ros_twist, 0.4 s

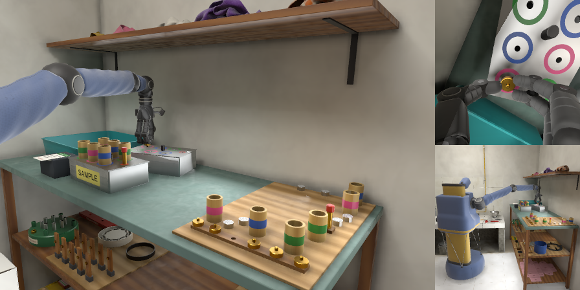R 857 -946 103, 3 -3 -100, -78 62 -4, 18, tips 0 -22 159, 15 19 160, -15 19 160. Base. Camera -522 -526 372, 85 -49 -19, -50 -87 2

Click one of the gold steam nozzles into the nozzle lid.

twist: {linear: {x: -0.003, y: 0.001, z: -0.029}, angular: {x: 0.00, y: 0.00, z: 0.00}}
gripper: {position: 0.003}
thumb: {thumb_x: 0.000, thumb_y: 0.000, thumb_z: 0.000}
index: {index_x: 0.000, index_y: 0.000, index_z: 0.000}
middle: {middle_x: 0.000, middle_y: 0.000, middle_z: 0.000}
cmd_vel: {linear: {x: 0.000, y: 0.000}, angular: {z: 0.000}}
